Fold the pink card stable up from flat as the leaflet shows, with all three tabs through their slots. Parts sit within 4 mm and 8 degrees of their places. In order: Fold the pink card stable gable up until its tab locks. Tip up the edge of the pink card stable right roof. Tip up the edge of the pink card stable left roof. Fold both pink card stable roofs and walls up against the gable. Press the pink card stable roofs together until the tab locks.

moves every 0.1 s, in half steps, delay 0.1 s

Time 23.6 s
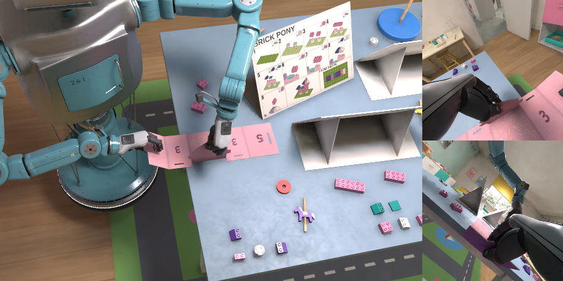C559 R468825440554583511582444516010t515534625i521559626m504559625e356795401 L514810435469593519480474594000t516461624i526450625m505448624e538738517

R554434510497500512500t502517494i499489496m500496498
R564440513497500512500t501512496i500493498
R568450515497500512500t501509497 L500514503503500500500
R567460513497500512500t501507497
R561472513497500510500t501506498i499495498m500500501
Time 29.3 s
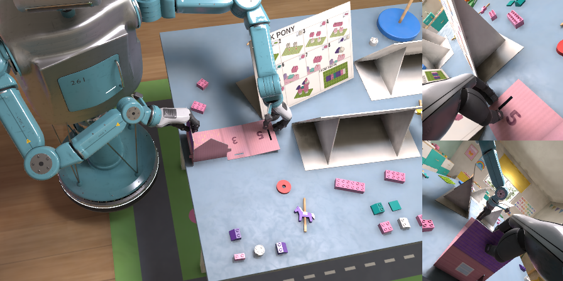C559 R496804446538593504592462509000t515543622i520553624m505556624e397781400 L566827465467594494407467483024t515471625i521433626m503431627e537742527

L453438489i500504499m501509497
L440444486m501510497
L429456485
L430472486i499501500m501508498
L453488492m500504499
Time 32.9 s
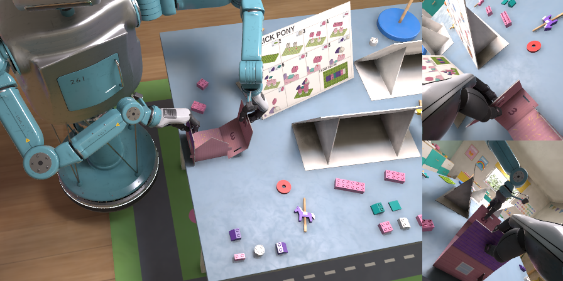C559 R496804446538592504592462509000t516542622i523552624m504556624e396780400 L540808460456589488414454478008t515464625i522442626m504441626e537736531

L445484485502500493500t500498499m500503499
Ri498483491 L452494487502502496500i499502499
L460500488503502498500t501496498m500504498
L468506492t501495499i499502500
Ri499484492 L477508493t501496499i500501500m500502499
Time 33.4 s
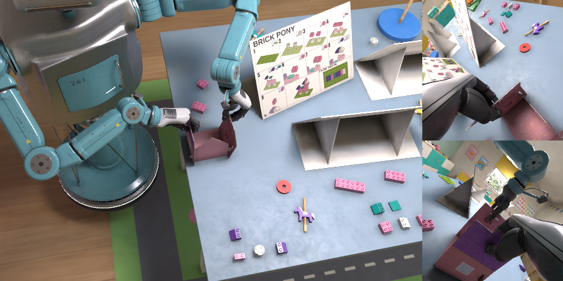C559 R496804446538592505592462509000t516542623i520553624m504556624e397781399 L527802456464593490410463477011t515467625i521442625m504441625e537733525

L485508497t501494499i500504499
Ri497482491 L490506497t501490497i500507497m500502500
Ri492481489 Lt501490497i500508497
L496506498500500503500t500493498m500503499
Ri496482490 Lt499497499i500507497
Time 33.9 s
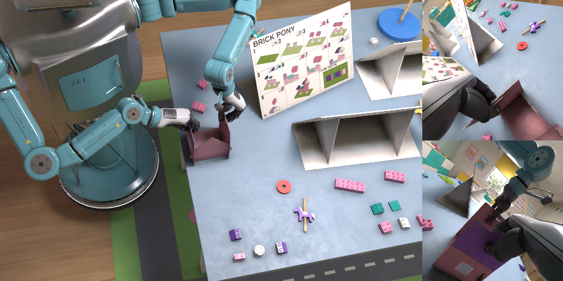C559 R496804446538592504592462509000t517542623i523552624m504556624e397781399 L524802455464593491410463477003t516460623i521443625m504442625e537733523

Li500506498m500504499
hold
Li499507498
L500500500500500500500
Li499507497
hold
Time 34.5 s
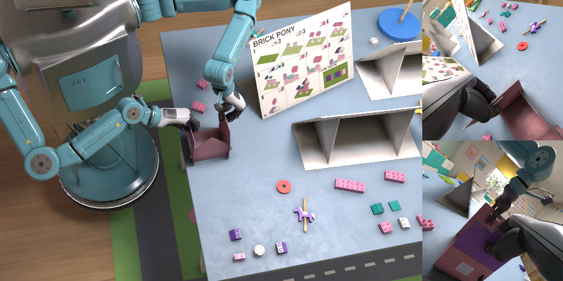C559 R496804446538593504592462509000t516542623i522552624m504556624e397781399 L524802455466593491410464477002t515460623i521443625m504443625e537733523

hold
L500500500500500500500
hold
hold
hold
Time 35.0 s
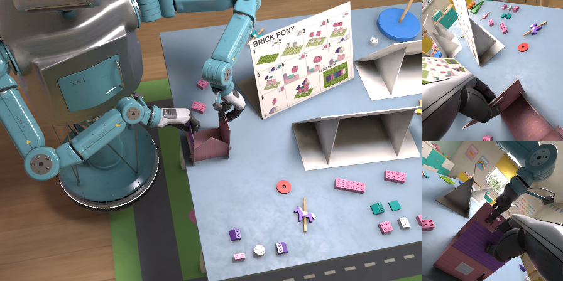C559 R496804446538593504592462509000t516542623i522552624m504556624e397781399 L524802455467594491409466477001t515460623i521444624m504444625e537733522

R500514497500498500500t507515494i498483491 L502504499
R500510497500484500500t503507498i498492497m500495498 L499506498499500506500t500498499i500503499m500501499
R502506496500470500500t501500500i501500500m500501500 L495508497499500508500t500501500i500499500m500499500
R505504496500476500500t501499500i502500500 L493506498
R507504499t501498500i501501499m500502500 L493504498t500501500i500499500m500499500
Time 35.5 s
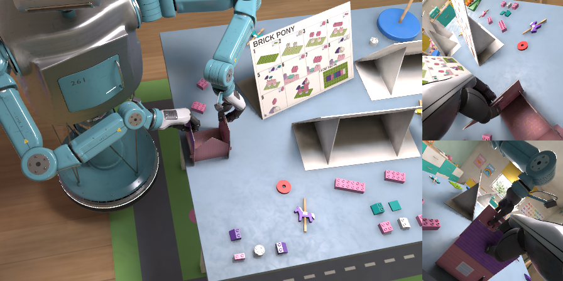C559 R496804446536593509590462521000t516541623i521555625m504556624e396777397 L524802455464593491410463476005t515462623i521443625m504442625e537733523

R510502503t500498500i500501499m500503500 L490502497t500501500i500499500m500499500
R510500503t500497500i500503500m500504500 L490500497t500503500i500497500m500498500
R510496503t500489501i500511501m500510501 L490496497t500511500i500490500m500490500
R507488502t500485501i500515501m500509501 L493490498t501519501i500482500m500486500
R500468500 L496468498t501523501i500477500m501480500
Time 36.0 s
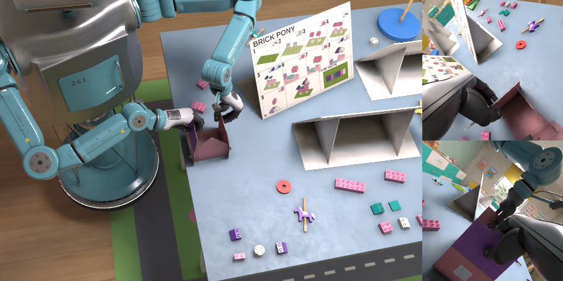C559 R498803447536593510590462523016t516533624i522562625m504564625e398775396 L522802455464593491410462477020t515470623i521435625m504434625e537733522

R493446498t499495500i499504500m500503500 L499446498t500520500i500481500m500482500
R490432497 L503432500t500517500i500484500m500483500
R488430494 L505432503t500516500i500485500m500484500
R474440477e482458471 L504454502t500516500i500485500m500483500
R455454457 L502480499t500513499i500491500m500487500
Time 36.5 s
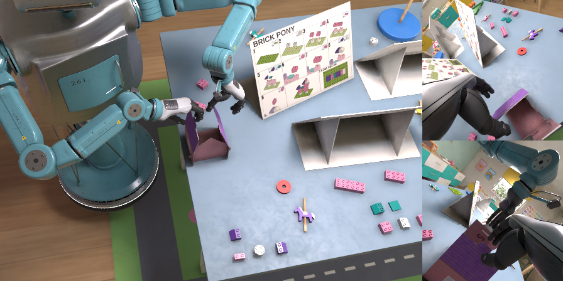C559 R496788446537593510590462523030t515524624i521569625m504569625e399768394 L522787455463593490410462477080t515500624i521404625m504406625e537729524

R441464439 L491490495502500499500i500496500
R432468431 L481488489502500493500i500498500
R430470428 L474488487504502486500e497478464
R429470426 L470492485505500481500t500501500i500499500e494470451
R429472426 L469498487507500477500e492472442
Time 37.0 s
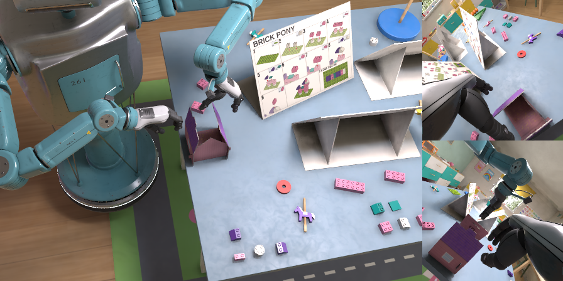C559 R480779429537592510590462523029t515525624i521569625m504569625e382760383 L518784453470595492408469476096t515510623i521396625m504396625e536726519

R431474430 L469500487506500475500
R444480442 L469502487506500475500
R459484458 L470504485507500477500e479472429
R476494476 L476508489506500482500e481472444
R490498487 L485508494504500489500e483478462
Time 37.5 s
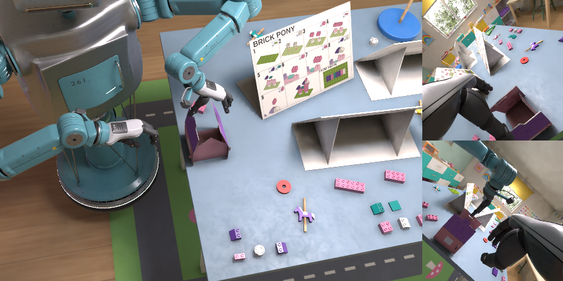C559 R465773414537592510590462523029t515525624i521569625m504569625e361755378 L511784450491600498404491475096t515511623i521396625m504396625e533719502

L493506498e492490483
Le499500496
L500502500500500500500
R500500500
hold
